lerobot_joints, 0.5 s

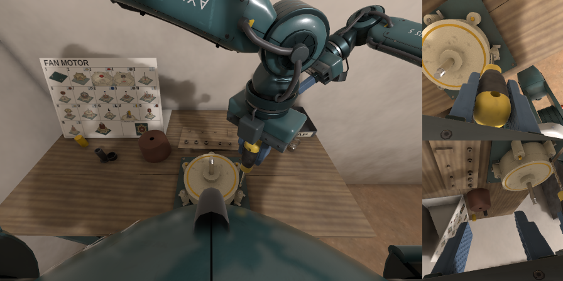R joints 100 49 -97 72 -35 87 97, 507 -205 255, -20 72 -66, -97 -26 1, 52. L joints 128 -1 -105 103 -54 69 48, 304 -84 227, 1 -1 -100, -69 -72 0, 31. Torso joints 385. Base. Head 0 49. Camera 108 0 491, 66 0 -75, 0 -100 0
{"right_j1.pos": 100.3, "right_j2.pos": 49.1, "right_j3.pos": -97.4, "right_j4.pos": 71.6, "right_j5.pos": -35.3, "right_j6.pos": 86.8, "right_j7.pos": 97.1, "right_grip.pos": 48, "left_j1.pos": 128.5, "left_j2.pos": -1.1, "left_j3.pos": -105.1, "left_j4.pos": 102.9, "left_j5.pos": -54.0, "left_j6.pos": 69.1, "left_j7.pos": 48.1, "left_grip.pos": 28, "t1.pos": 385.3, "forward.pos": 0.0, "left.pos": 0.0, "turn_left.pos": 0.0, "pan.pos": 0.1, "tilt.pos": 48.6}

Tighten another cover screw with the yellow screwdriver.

{"right_j1.pos": 100.3, "right_j2.pos": 49.1, "right_j3.pos": -97.4, "right_j4.pos": 71.7, "right_j5.pos": -35.3, "right_j6.pos": 86.8, "right_j7.pos": 97.1, "right_grip.pos": 48, "left_j1.pos": 141.9, "left_j2.pos": -5.7, "left_j3.pos": -115.0, "left_j4.pos": 103.8, "left_j5.pos": -38.7, "left_j6.pos": 60.2, "left_j7.pos": 106.4, "left_grip.pos": 0, "t1.pos": 385.1, "forward.pos": -0.1, "left.pos": 0.0, "turn_left.pos": 0.0, "pan.pos": 0.1, "tilt.pos": 48.6}
